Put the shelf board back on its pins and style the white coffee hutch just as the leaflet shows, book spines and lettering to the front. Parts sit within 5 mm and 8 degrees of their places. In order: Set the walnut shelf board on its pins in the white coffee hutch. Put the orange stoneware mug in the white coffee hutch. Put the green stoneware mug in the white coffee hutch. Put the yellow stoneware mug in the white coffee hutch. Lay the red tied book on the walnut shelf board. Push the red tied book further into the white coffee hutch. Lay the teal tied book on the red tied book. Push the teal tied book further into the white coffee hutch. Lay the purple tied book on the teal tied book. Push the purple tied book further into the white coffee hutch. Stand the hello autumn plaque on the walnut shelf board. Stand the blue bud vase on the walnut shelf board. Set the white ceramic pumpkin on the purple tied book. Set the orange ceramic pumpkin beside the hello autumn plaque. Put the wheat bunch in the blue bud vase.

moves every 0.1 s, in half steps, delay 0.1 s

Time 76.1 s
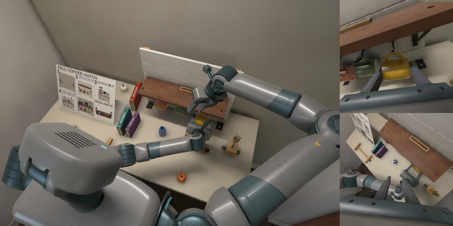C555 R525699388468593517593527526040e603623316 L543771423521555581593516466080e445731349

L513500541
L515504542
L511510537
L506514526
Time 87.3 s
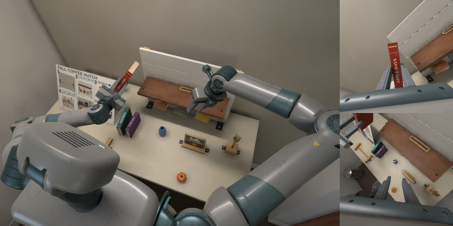C555 R524699389469593517593527526040e603624316 L440709441523524594574559467030e340706368

L574524449538516561500e553540505
L582530455538516561500e561538510
L589532462536516561500e566534514
L597534465536516561500e569532516
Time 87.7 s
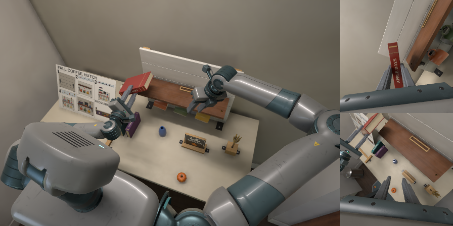C555 R524699389469593517593527526040e603624316 L453714432526509596542589480030e350714368

L595536475531514558500
L588540485528514551500
L568538503519510535500
L548536519512506521500
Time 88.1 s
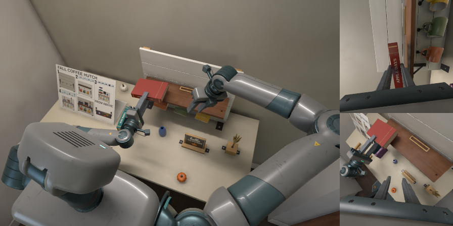C555 R525699389469593517593527526040e603624316 L470722428533501594507600497030e362719371

L525526524506502509500
L512518521
L502508511
hold
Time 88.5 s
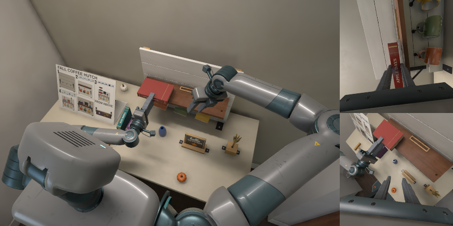C555 R525699389468593517593527526040e603624316 L476727433535500594500600500030e367721372

hold
L499496497
hold
L499496497503500499500
hold
L498498499
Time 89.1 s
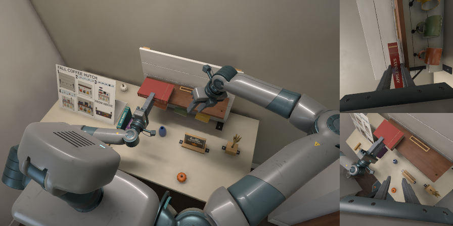C555 R525699389468593517593527526040e603624316 L476727433535500594500600500030e368721372

L497502501
L498506503
L498510503
L499512504503502499500e501496506
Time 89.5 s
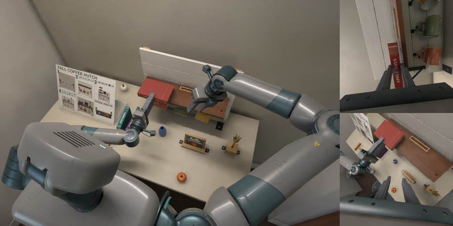C555 R525699389468593517593527526040e603624316 L476728433535500594500600500030e367721372

L499512502
L498510499
L499506497
L499502497
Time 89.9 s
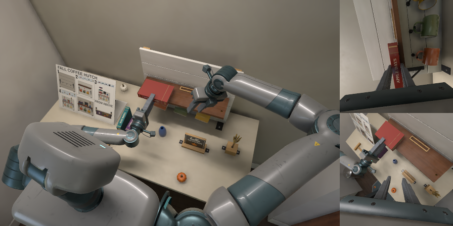C555 R525699389468593517593527526040e603624316 L476731434536500593500600500030e367721372

hold
hold
hold
L498500499500500500510
hold
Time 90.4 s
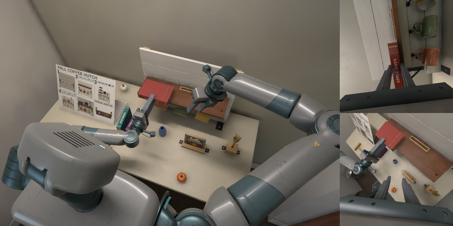C555 R525699389468593517593527526040e603624316 L476732434536499593501600500030e367721372

hold
hold
L499498497
L495498487
L490498472
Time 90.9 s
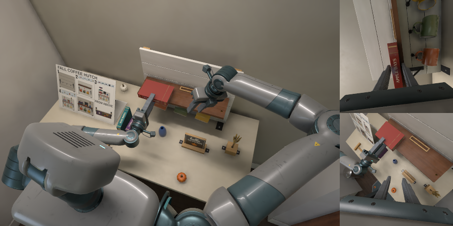C555 R525699389468593517593527526040e603624316 L476732434536499593500600500040e367721372

L486492461
L486482461
L489470473500498500500
L496464488
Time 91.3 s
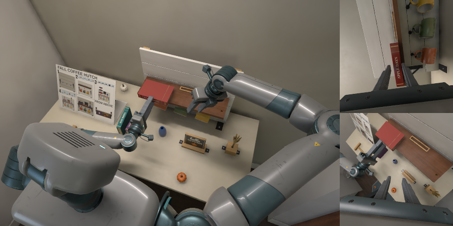C555 R524699388468593517593527526040e603624316 L473730428536500593500600500040e365722369

L503468507
L509482523e510486521
L512492532
L512496535
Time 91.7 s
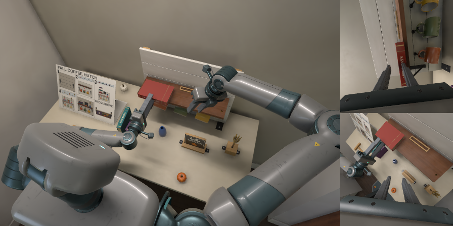C555 R525699388468593517593527526040e603624316 L474726430535500594500600500040e365721371

L511498534
L508498530
L507498525
L505498518
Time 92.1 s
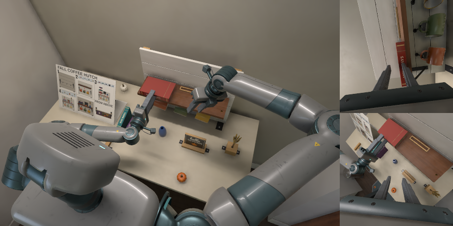C555 R524699388468593517593527526040e603624316 L476725436535500594500600500040e368719374

L503498509
hold
hold
hold
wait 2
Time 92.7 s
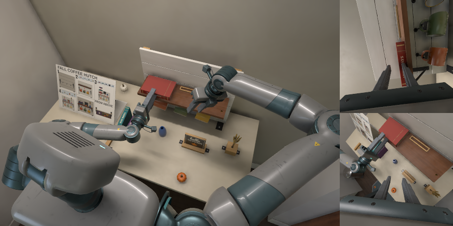C555 R525699388468593517593527526040e603624316 L477725438535500594500600500040e369719374

L500500500
L500502500
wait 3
L497498491
L490500479
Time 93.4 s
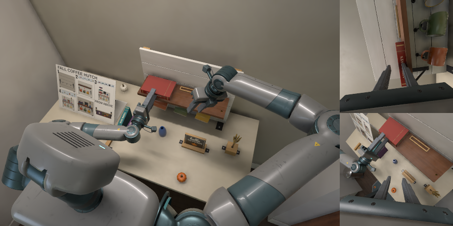C555 R525699388468593517593527526040e603624316 L477726438535500594500600500039e369719374

L477502462497500498500
L462506449490498493510e469502481
L441514452477494484500
L425528465463492477500
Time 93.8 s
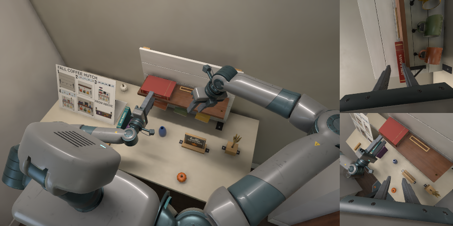C555 R525699389468593517593527526040e603624316 L473727432535502594502600497050e365720372

L412538483451486469500
L410544496443482466500
L416546503442478465500e445472491
L421544506441474466500e454468500
